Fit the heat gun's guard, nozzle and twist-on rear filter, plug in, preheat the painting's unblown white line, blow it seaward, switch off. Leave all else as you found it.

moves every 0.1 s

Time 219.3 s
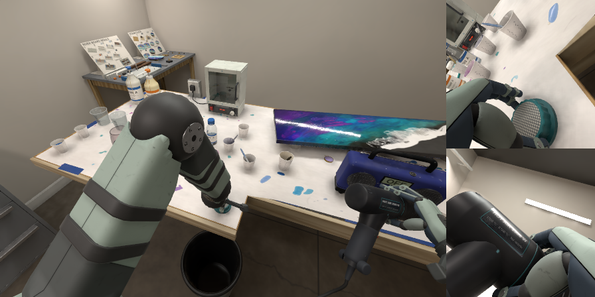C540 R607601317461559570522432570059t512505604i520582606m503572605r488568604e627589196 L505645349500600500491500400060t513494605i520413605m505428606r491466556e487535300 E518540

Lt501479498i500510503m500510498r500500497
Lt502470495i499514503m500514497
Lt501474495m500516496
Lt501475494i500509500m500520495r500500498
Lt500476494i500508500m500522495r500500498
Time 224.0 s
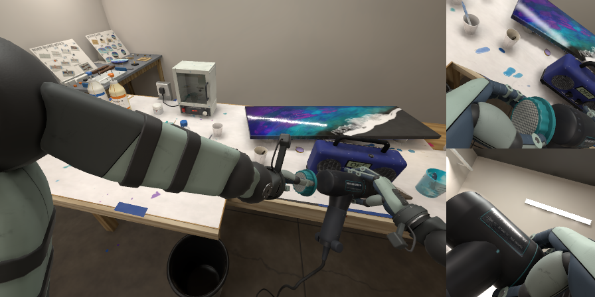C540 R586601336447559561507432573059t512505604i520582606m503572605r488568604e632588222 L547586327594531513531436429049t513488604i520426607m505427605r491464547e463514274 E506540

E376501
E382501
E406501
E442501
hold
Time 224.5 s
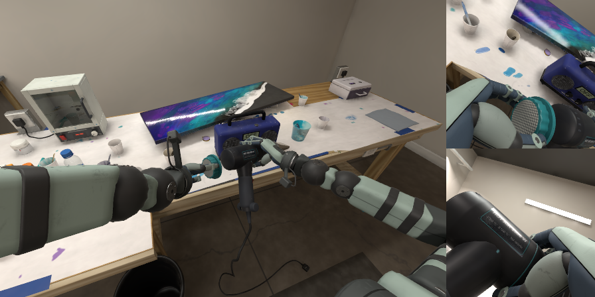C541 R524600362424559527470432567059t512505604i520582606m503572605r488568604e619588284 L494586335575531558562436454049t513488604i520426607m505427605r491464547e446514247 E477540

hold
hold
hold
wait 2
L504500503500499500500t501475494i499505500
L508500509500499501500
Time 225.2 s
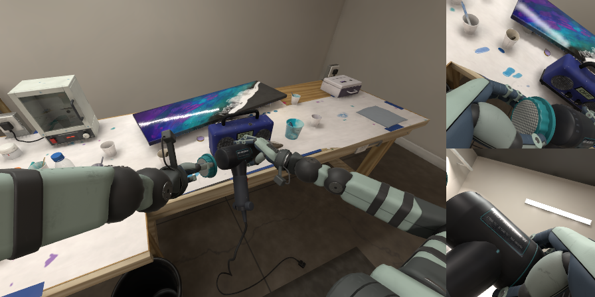C541 R521600362424560526469432566059t512505604i520582606m503572605r488568604e618588287 L493586336574531560563436455049t513488604i519426607m505427605r491464547e447514247 E476540

L511500512
L510500511499500501500
L506500505
L501499500
hold
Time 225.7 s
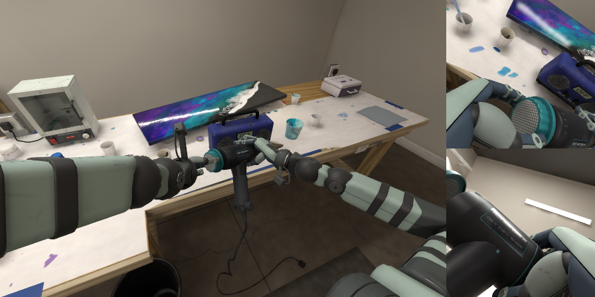C541 R521600362424559526469432566059t512505604i520582606m503572605r488568604e618588286 L496586340573533559564437456049t513488604i519426607m505427605r491464547e450516250 E476540

hold
hold
hold
L503503501
L506505503
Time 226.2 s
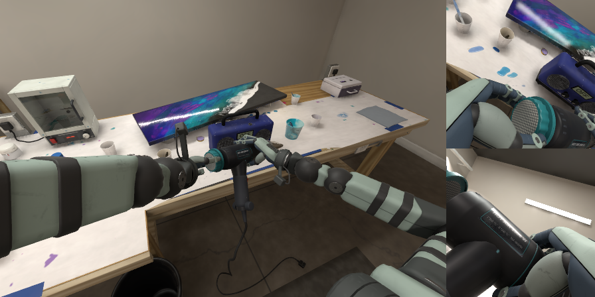C541 R521600362424559526469432566059t512505604i520582606m503572605r488568604e618588287 L497586341573533559564437456049t513488604i519426607m505427605r491464547e451516250 E476540

hold
hold
hold
hold
hold
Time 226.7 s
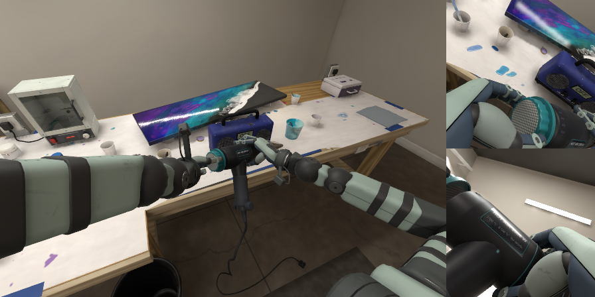C541 R521600362424559526469432566059t512505604i520582606m503572605r488568604e618588287 L498587342573533559564437456049t513488604i519426607m505427605r491464547e452517251 E476540

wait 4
L500501499
L502501500
L502501500
L502501500
L502502500
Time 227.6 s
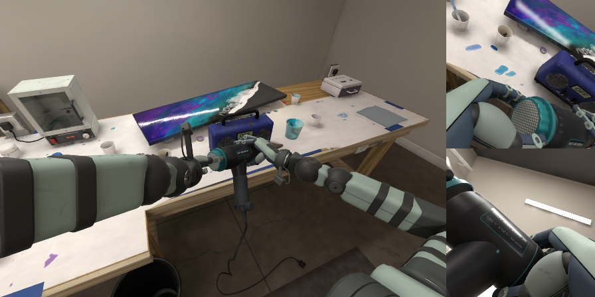C541 R521600362424559526469432566059t512505604i520582606m503572605r488568604e618588287 L499587342573533559564437456049t513488604i519426607m505427605r491464547e453517252 E476540

L502502500
L502501500
L501501500
L501501500
L502501500
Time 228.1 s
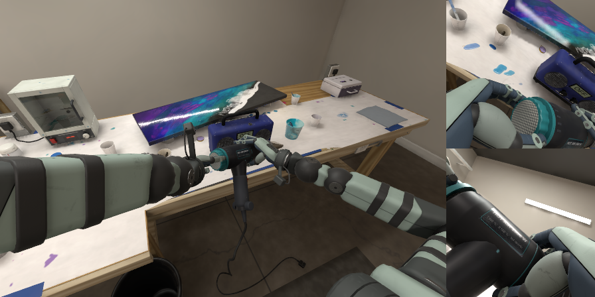C541 R521600362424559526469432566059t512505604i519582606m503572605r488568604e618588287 L500588343573533559564437456049t513488604i519426607m505427605r491464547e453518253 E476540

L502501500
R500499498 L499500498
hold
hold
R499498498
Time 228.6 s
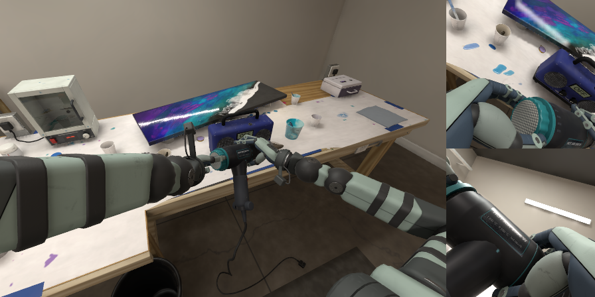C541 R521600362424559526469432566059t512505604i519582606m503572605r488568604e618588286 L500588344574533559564437456049t513488604i519426607m505427605r491464547e454518253 E476540

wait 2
L500500498
L501500498
R499499498 L501500499500500501500
L502500499
hold
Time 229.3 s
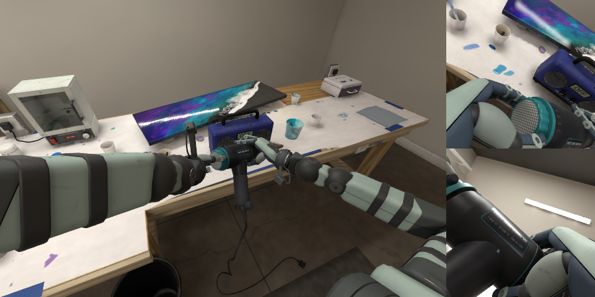C541 R522600363424559526470432566059t512505604i519582606m503572605r488568604e618588286 L500588344573534559564437456049t513488604i519426607m505427605r491464547e454518253 E476540

hold
hold
L500501499500501500500e492502503
L501500499e478509510
Le469515515
Le467520517
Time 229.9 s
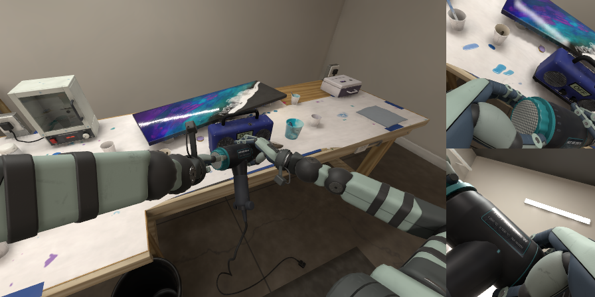C541 R522600363424559526470432566059t512505604i519582606m503572605r488568604e618588286 L500588344574534559564437456049t513488604i519426607m505427605r491464547e446521257 E476540

Le470523518
L501499498e473526518
Le476528518
L501499499e479531518
Le483533517
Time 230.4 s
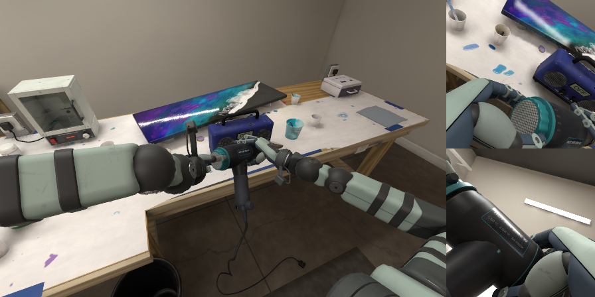C541 R522600363424559526470432566059t512505604i519583606m503572605r488568604e618589286 L501588344573535558564437456049t513488604i519426607m505427605r491464547e433536266 E476540

L500499499501500499500e487534517
Le490535516
L500499499e495536516
Le497528511
hold
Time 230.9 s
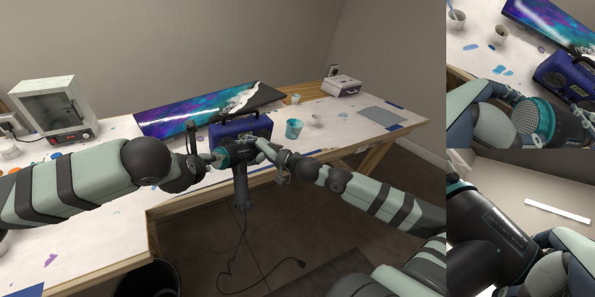C541 R522600363424559526470432567059t513505604i519583606m503572605r488568604e618589286 L501588344573534559564437457049t513488604i519426607m505427605r491464547e428554274 E476540

L501500499504502502500
L501500498510505507500
L501500498514506510500
L501500498515506511500
L501500499515506511500
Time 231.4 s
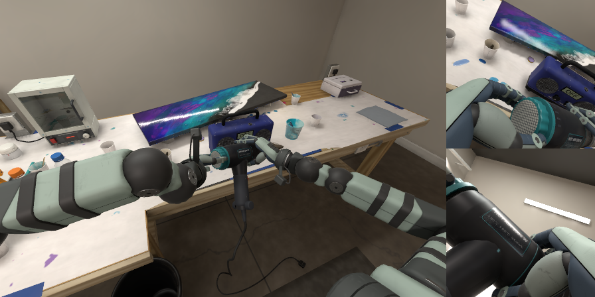C541 R522600363424559526470432567059t513505604i519583606m503572605r488568604e618589286 L501588344573534559568453443049t513488604i519426607m505427605r491464547e427554274 E476540

L501500499515507512500
L501500498514507512500e497501499
L500501498515506512500
L500501498515506511500
L501501499515507511500
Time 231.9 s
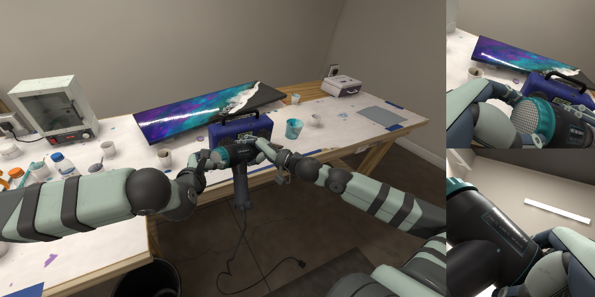C541 R522600363424559526470432567059t513505604i519583606m503572605r488568604e618589286 L501588343572535559567485427049t513488604i519426607m505427605r491464547e424555273 E476540

L501501499515507511500
L501501498515506511500
L501501498515506512500
L501501498514506512500
L501501499515507512500
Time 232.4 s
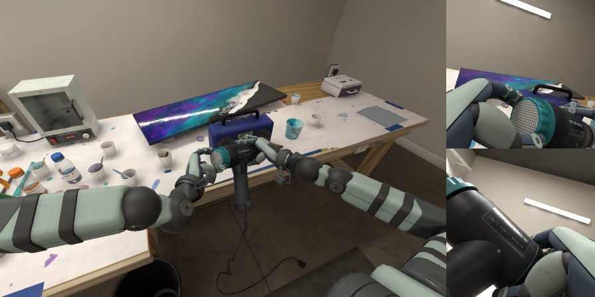C541 R522600363424559526470432567059t513505604i519583606m503572605r488568604e618589286 L501588343571536560558517421049t513488604i519426607m505427605r491464547e421553271 E476540

L501501499515507511500
L500502499515507511500
L500502499514506511500
L500502500515506512500
L500502500515506512500
